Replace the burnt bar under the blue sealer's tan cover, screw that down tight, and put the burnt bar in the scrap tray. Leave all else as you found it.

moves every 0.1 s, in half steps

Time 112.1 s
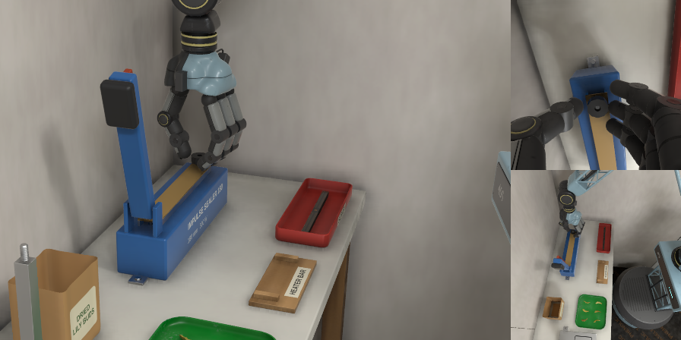C522 R478627581500600500589500454032t500472676i530526678m500527678r470525678e565484560

R501500498500502500500t500510500i500495500m500498500r500495500
R500500500499504502500t500504500i500495500m500501499r500496500
Rt500499500i500496500m500501499r500496500
R500500500500502500500t500503499i500498500m500494499r500499500
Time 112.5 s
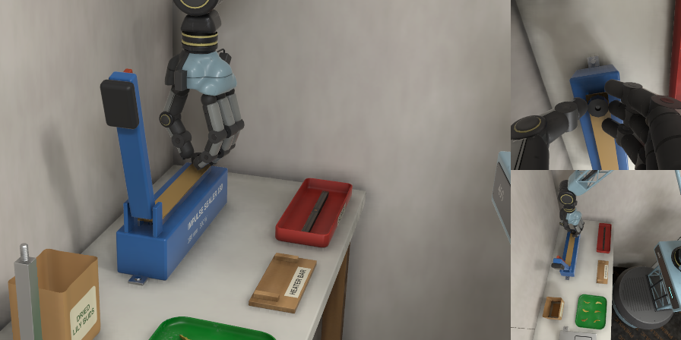C522 R478627581500600500588501452028t500476676i530519678m500528678r470520678e565484560

R501500498500508500500t500509497i500496498m500490498r500497499
R500500500500542500500t500514495i500495498m500489498r500496498
R502500501500580500500t500512495
R500500500501598498500t500512496i500497499m500489497r500496499
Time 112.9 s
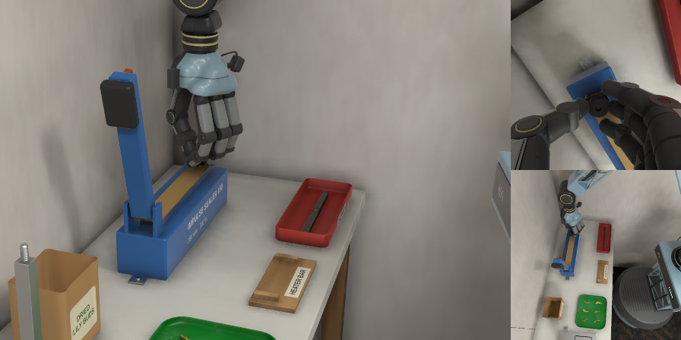C522 R479627581500600500564500423024t500479675i530515676m500527679r470516676e563483557

R502500499501602498500m500488497
R502500499500602500500
R501500498500602500500i500499500m500487497
R501500498500602500500
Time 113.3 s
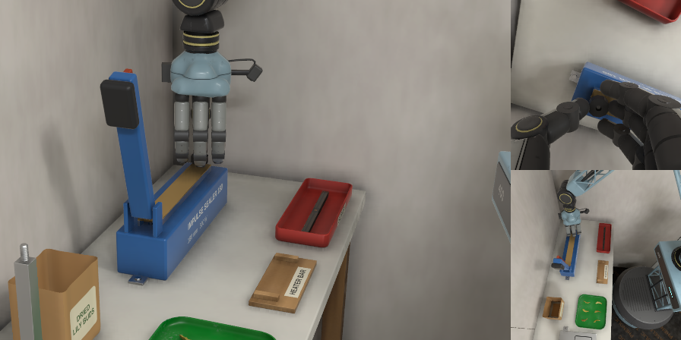C522 R479627581500600500495500400024t500479675i530514676m500527679r470514676e559481549

R501500498501602498500
R501500498502602499500
R499502498502602501500
R499500498502602501500
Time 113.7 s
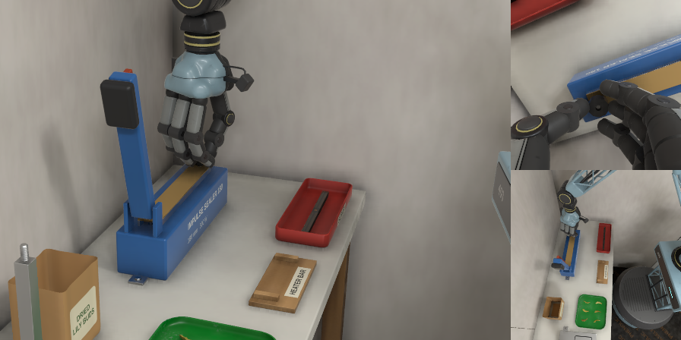C522 R480627581500600500429500429024t500479675i530513676m500527679r470514676e554479541

R501500498500602500500
R498502499501602498500
R498502499501602498500
R498502499502602501500i500499500m500486496r500499500
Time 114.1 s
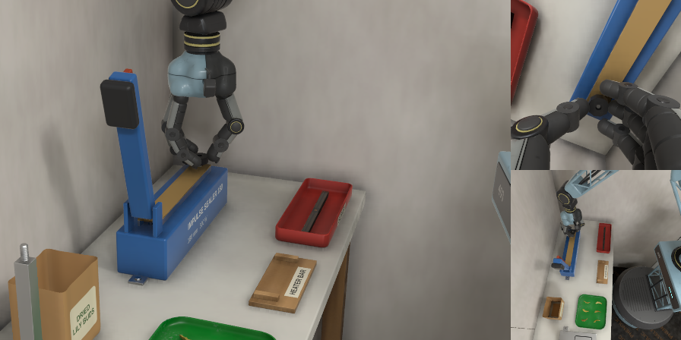C522 R480627580500600500400500496024t500479675i530513676m500526679r470514676e549479533

R499500498502602501500
R498500499500602500500
R498502499501602498500
R498500499501602498500
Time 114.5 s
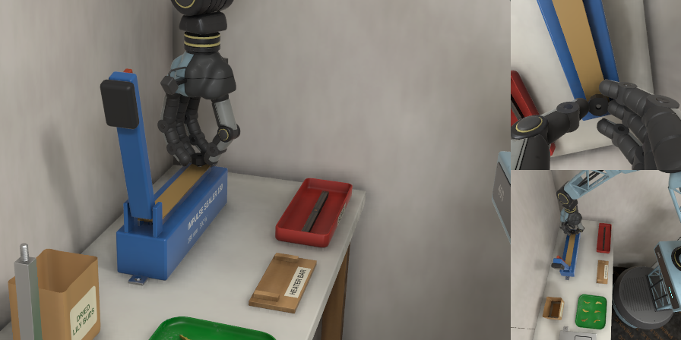C522 R480627580500600500423500564024t500479675i530513676m500526679r470513676e545480526

R498500501502602501500
R498500501502602501500
R498500501502602501500
R499502504501602498500
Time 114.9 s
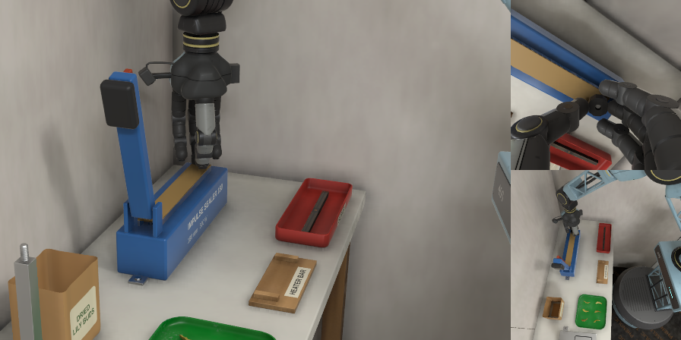C522 R479627579500600500486500599024t500479675i530513676m500526679r470513676e540481517

R499500504501602498500
R499500504502602501500e469518454
R501500504502602501500
R501502504500602500500
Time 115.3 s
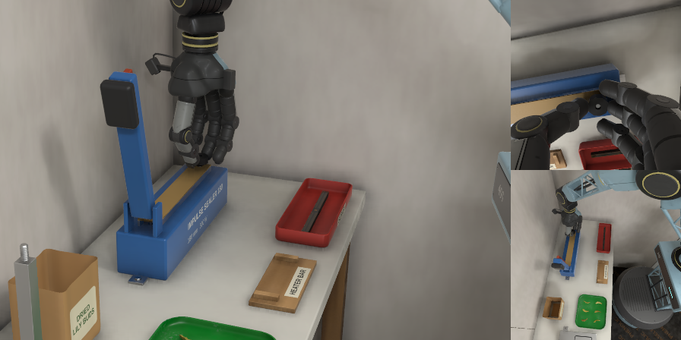C522 R478627579499600500557501582024t500479675i530512676m500526679r470513676e533484509

R501502504501602498500
R503500505502602499500
R503500505502602499500
R503500505500602500500
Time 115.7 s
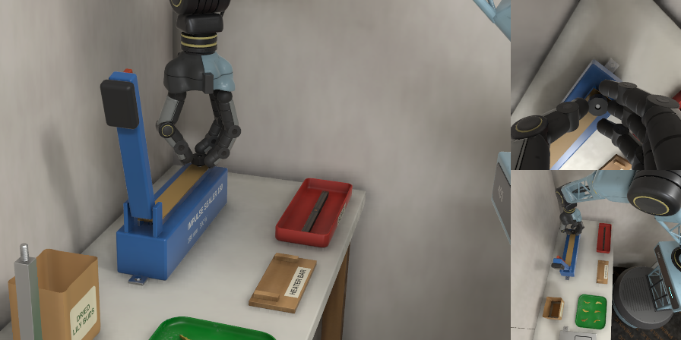C522 R478627579500600500597500523024t500478676i530512676m500525679r470513676e527489501

R505502505500600500500
R505500505501600498500
R505500504501598498500
R505502504501598498500
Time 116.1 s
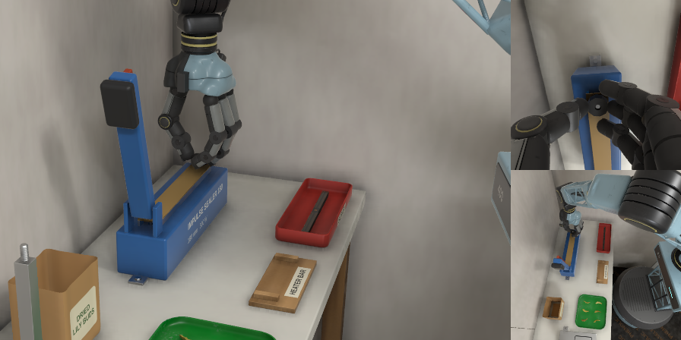C522 R478627580499600500588500453024t500478676i530512676m500525679r470513676e522495493

R505500504501598498500
R506500502501598498500
R506500502500582500500
R506500502500546500500e485522479
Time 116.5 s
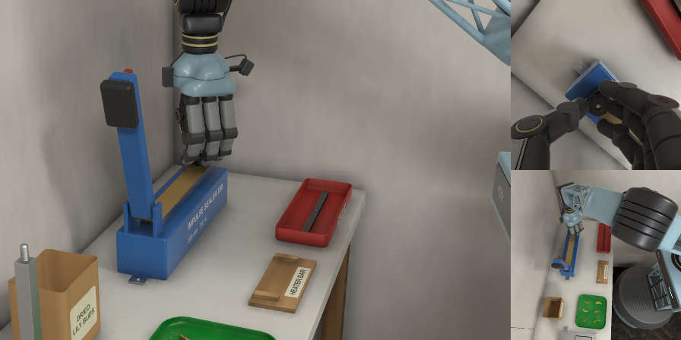C522 R478627580499600500544500410024t500479675i530512676m500526679r470513676e516502486

hold
Rm500486495
hold
Rt500507498m500491498
R502500499t500501500m500498500
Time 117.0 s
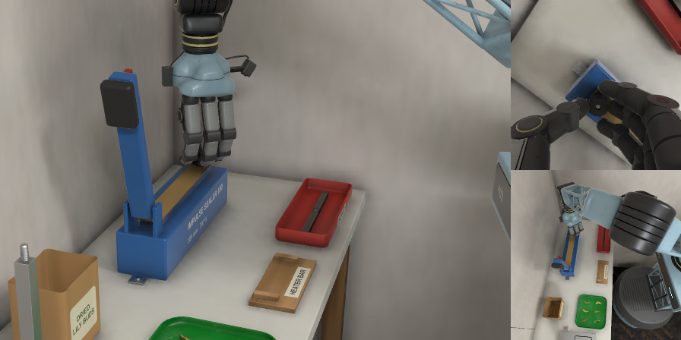C522 R478627580499600500542500409024t500479676i530512676m500526679r470513676e515503485

R502500499501484498500t500499500i500501500m500501500r500501500
R502502499501448498500
R502502499498418499500t500499499i500502500m500501499r500502500
R501500498498406499500i500502500m500501500r500502500
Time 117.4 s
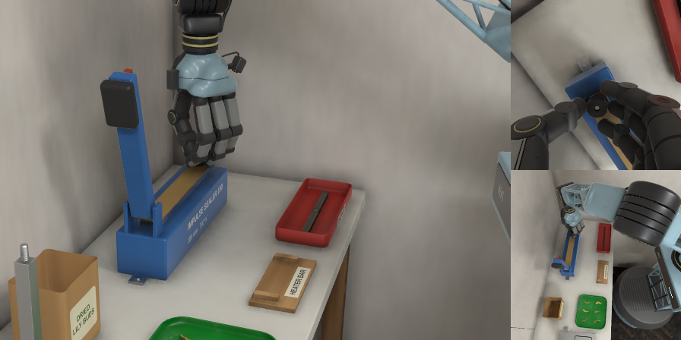C522 R479627580500600500574500433028t500476676i530514676m500527679r470514676e518500488

R499500498500402500500t500497499i500505500m500504500r500505500
R499500498500402500500t500493500i500512501m500506500r500511501
R501500498498402499500t500492500i500512502m500504499r500511502
R500500500500402500500t500495500i500510502m500500499r500509502
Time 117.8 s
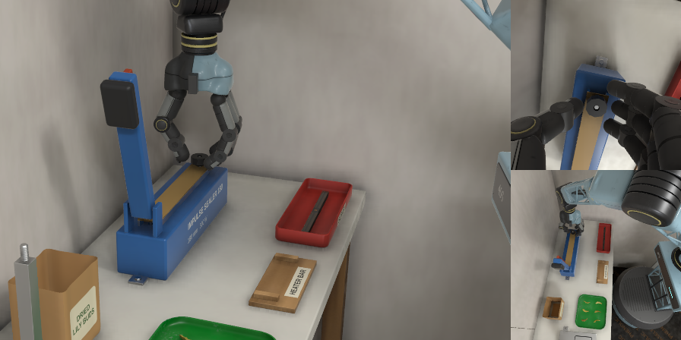C522 R478628580500600500600500498039t500470676i530525677m500532678r470524677e524493496

R501500498500402500500t500498500m500498499
R501498496500402500500m500497500
R502498499498402499500t500501500r500502500
R502498499498400499500
